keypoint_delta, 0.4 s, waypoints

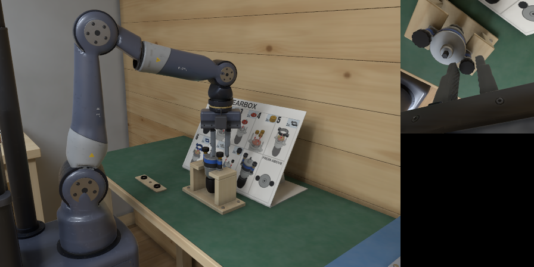R 55 329 954, 0 100 0, 100 0 -3, 26. Base. Camera 492, 0 28 96, 100 1 0

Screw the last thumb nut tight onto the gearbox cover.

R500500500517500462483500536
